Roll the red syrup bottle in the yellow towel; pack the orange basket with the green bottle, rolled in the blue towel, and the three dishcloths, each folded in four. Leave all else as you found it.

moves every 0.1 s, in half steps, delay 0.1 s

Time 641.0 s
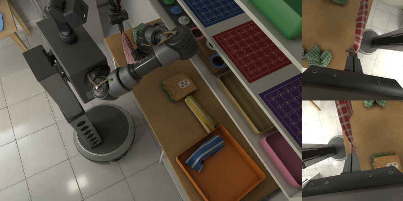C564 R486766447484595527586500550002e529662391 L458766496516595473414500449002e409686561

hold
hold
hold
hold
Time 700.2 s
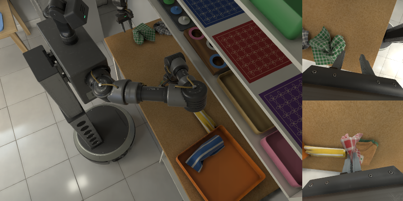C564 R539787407514599508423506564004e542696345 L463795531518596479414505449045e398708568

R535498431499486492500
R535498431498486493500
R533498432498488493500
R533496432499488492500
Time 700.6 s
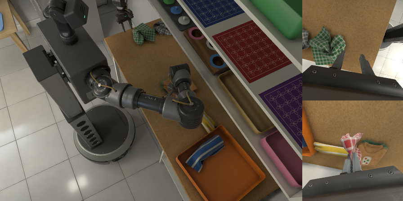C564 R545786394518598509418510557004e538699332 L463795531518596479414505449045e398708568

R533496432499488492500
R532496431499486492500
R528498436499488492500
R517498458499492494500
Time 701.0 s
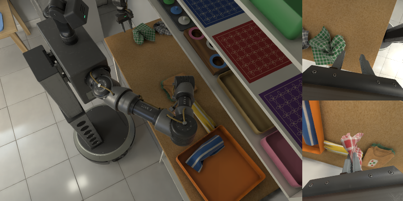C564 R551786381522597510414515549004e530704316 L463795531518596479414505449045e398708568

R508500483
hold
hold
hold
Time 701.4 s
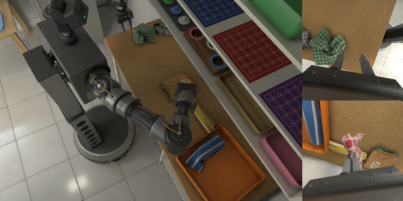C564 R554786375524596510413517546004e527706311 L463795530518596479414505449045e398708568

hold
hold
hold
hold
